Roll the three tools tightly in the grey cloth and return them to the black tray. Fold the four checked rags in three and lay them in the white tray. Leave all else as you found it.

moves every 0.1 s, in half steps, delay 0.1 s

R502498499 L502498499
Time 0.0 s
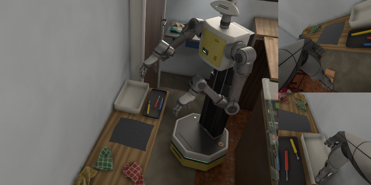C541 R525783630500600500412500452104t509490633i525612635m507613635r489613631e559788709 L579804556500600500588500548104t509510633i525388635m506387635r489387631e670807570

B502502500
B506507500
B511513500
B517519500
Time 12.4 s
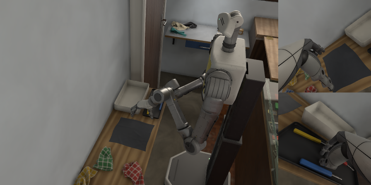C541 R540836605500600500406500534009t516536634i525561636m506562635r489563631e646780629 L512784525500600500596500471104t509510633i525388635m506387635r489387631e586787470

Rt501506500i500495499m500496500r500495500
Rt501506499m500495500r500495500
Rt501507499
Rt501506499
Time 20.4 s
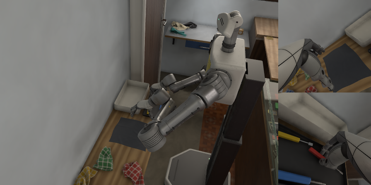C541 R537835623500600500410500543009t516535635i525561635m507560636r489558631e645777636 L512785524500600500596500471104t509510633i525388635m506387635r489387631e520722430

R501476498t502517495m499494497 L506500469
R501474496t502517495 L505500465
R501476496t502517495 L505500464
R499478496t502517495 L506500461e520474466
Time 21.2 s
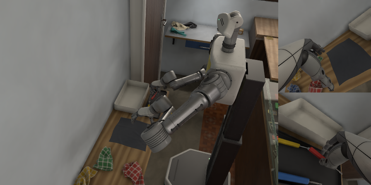C541 R536827621500600500410500543009t516535635i525561635m506560636r489558631e644777637 L513786509500600500596500471104t509510633i525388635m506387635r489387631e523705420

R491486457500496500500t502517495 L515506446e521456470
R489486443502494499500t502517495 L516508444e537478459
R487486435500494500500t502517495 L518510442e543484458
R484486430500492500500t502517495 L516512442e541480460
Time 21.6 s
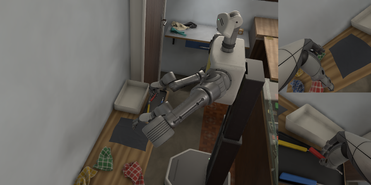C541 R534824612500600501409500541009t516535635i525561635m506560636r489558631e640780633 L516787498500600500596500471104t509510633i525388635m506387635r489387631e526694414

R482490424500492500500t501517495 L516514442
R481490420498492501500t501517495 L516512444
R481490420498492501500t501517495e458510459 L518512443
R481492420500492500500t501517495e456508460 L517512448
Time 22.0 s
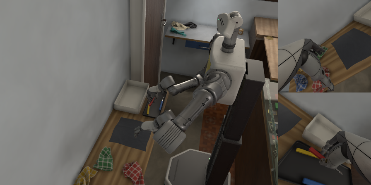C541 R530822595500600500406500535009t516535635i525561635m506560636r489558631e632783625 L518790485500600500596500471104t509510633i525388635m506387635r489387631e536690405

R481494420500492500500t501517495e457508455 L516512452
R482494424498494501500t501517495e459508455 L515512457
R484496430498494501500t501517495e462506458 L513512462
R482498432500494500500t501517495e451498478 L510510468
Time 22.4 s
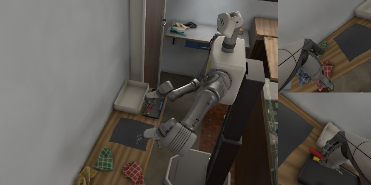C541 R525820578500600500405500530009t516535635i525561635m506560636r489558631e623785616 L522793474500600500596500471104t509510633i525388635m506387635r489387631e545686399

R482502432500494500500t501517495e444494484 L511508470500502500500
R480508431498494501500t501517495e453496469 L511510470500504500500
R476512426498494501500t501517495e459498453 L511510470500506500500
R478514423t501517495e461498446 L511510470500506500500
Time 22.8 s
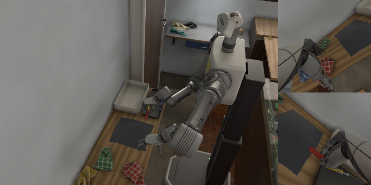C541 R520821562501600501403500526009t516535635i525561635m506560636r489558631e613785610 L523795467500600500595500470104t509510633i525388635m506387635r489387631e550684396

R478516423498496501500t501517495e462496444 L509510473500508500500
R476518426498494501500t501517494e463494446 L508510475500508500500
R477518428t501517494e463490448 L508510477500508500500
R478518431501496502500t501517495e459488455 L507508480500508500500
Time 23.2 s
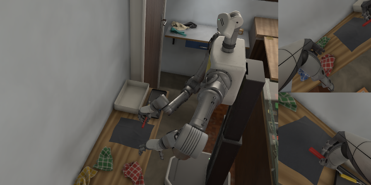C541 R514825545501600500403501523009t516535635i525561635m506560636r489558631e605784598 L525798460500600500593500464104t509510633i525388635m506387635r489387631e554682395

R479518437499494502500t501517495e449482472 L508508481500508500500
R482516447t501517495e445478486 L507508486500508500500
R486514454498498501500t501517495e449476487 L507506488500508500500
R489510466t501517495e459482486 L506502490500506500500
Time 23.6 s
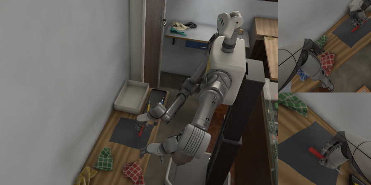C541 R509830531500600501402500520009t516535635i525561635m506560636r489558631e595780591 L526801456500600500591500458104t509510633i525388635m506387635r489387631e556681394

R492508477500498500500t501517495e470486489 L505500495500504500500
R497502488t501517495e483492492 L503500497
R501498498t501517495e493496498
R502498501498500501500t501517495
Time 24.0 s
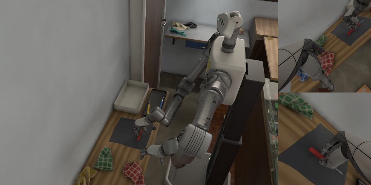C541 R507832525500600501402500519009t516535635i525561635m506560636r489558631e588777589 L526801454500600500590500455104t509510633i525388635m506387635r489387631e556680394

R502498501t501517495
Rt501517495
Rt501517495
Rt501517495 L503498503
Rt501517495 L503496505
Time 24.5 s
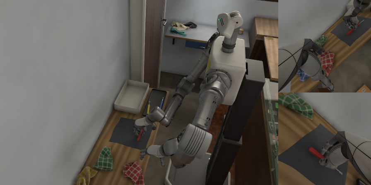C541 R507832525500600500402500519009t516535635i525561635m506560636r489558631e588777589 L526801454500600500590500455104t509510633i525388635m506387635r489387631e556680393

Rt501517495
Rt501517495
Rt501517495
Rt501517495
R502500501t501517495
R501506504t501517495e490496503
